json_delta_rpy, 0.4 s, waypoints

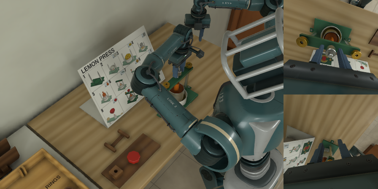R 464 -296 1094, 0 0 -100, -76 -65 0, 42. L 404 -94 1055, 0 -1 -100, -4 100 -1, 41. Base. Camera -165 811 2033, 45 -52 -73, -75 -66 1

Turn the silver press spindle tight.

{"right": {"position": {"x": 0.0, "y": 0.1, "z": 0.2}}, "left": {"position": {"x": -0.1, "y": 0.3, "z": 0.8}, "rotation": {"roll": 0.1, "pitch": -0.1, "yaw": 18.3}, "grip": 0.13}}
